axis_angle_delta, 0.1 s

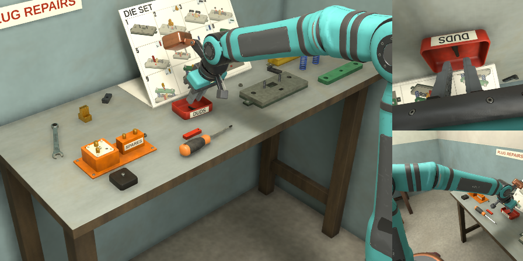R 767 61 49, 49 7 -87, -14 99 0, 20. Base. Camera -375 789 801, 71 -46 -54, -54 -84 0

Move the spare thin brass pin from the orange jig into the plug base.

position: -0.3 1.1 3.2; rotation: 0.10 1.00 0.00 1.2
base: 0.0 0.0 0.0
